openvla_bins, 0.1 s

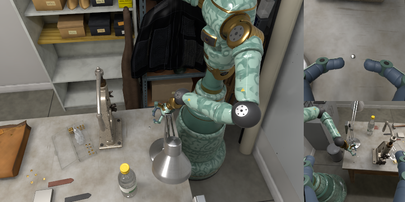R -39 -468 756, 17 97 -17, -97 13 -18, 83, tips 0 -50 96, 0 49 97. L 3 75 940, -68 53 51, -11 -75 65, 18, tips 0 15 84, 0 -14 85. Camera 832, 1 -65 -76

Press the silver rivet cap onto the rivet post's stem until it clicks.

128 128 128 128 128 128 255 128 128 128 128 128 128 129 130 131 128 128 128 56 128 128 128 128 128 128
